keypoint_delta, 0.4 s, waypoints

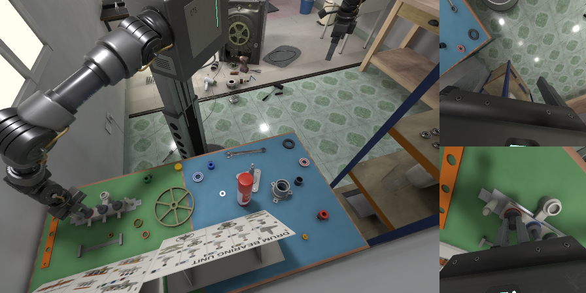R -616 788 266, 0 100 0, 48 0 88, 15. L 446 468 820, 0 100 0, 50 0 87, 110. Base. Camera 852, -5 81 59, 100 6 0

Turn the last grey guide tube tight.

R500499500499500521501500479 L500500500 B500500500
